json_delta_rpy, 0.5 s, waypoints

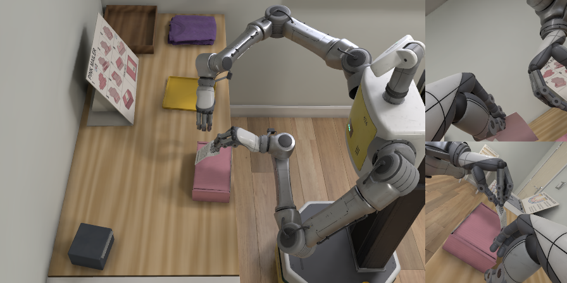R 627 -193 904, 2 14 -99, 12 98 14, 30, tips 15 27 135, 25 74 135, 6 74 135, -11 74 132. L 592 -53 952, 82 -7 -57, -57 5 -82, 0, tips 17 -42 134, 24 -52 135, 6 -55 134, -11 -49 130. Base. Camera 687 1075 2292, -4 -65 -76, -100 3 3

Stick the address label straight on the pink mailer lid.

{"right": {"position": {"x": 0.2, "y": 0.4, "z": -0.1}, "thumb": {"thumb_x": -0.2, "thumb_y": -0.4, "thumb_z": -0.6}, "middle": {"middle_x": 0.0, "middle_y": -0.6, "middle_z": 0.3}}, "left": {"position": {"x": 0.0, "y": 0.6, "z": -3.9}, "rotation": {"roll": -1.0, "pitch": 0.2, "yaw": 0.5}, "thumb": {"thumb_x": -5.0, "thumb_y": -16.0, "thumb_z": -6.0}, "index": {"index_x": 0.0, "index_y": 3.0, "index_z": -1.0}, "middle": {"middle_x": 0.1, "middle_y": 4.6, "middle_z": -1.9}, "ring": {"ring_x": 0.0, "ring_y": 0.4, "ring_z": -0.7}}}
